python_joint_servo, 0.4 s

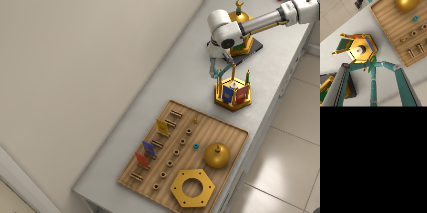R joints 87 66 -101 100 87 -77 15, 548 -428 998, -1 0 -100, 94 35 -1, 0, tips 0 -10 199, 4 3 199, -5 3 199. Torso joints 503. Base. Camera 268 535 2274, 28 -48 -83, -91 -40 -8
arm.servo_j([1.520, 1.143, -1.764, 1.742, 1.510, -1.346, 0.255])
arm.gripper.move(0.000)
arm.move_thumb(0.000, -0.010, 0.199)
arm.move_index(0.004, 0.003, 0.199)
arm.move_middle(-0.005, 0.003, 0.199)
torso.move(0.503)
base.move(0.000, 0.000, 0.000)

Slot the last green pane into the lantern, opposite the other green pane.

arm.servo_j([1.506, 1.179, -1.764, 1.778, 1.498, -1.326, 0.253])
arm.gripper.move(0.002)
arm.move_thumb(0.000, 0.000, 0.196)
arm.move_index(-0.010, -0.005, 0.193)
arm.move_middle(0.008, -0.005, 0.193)
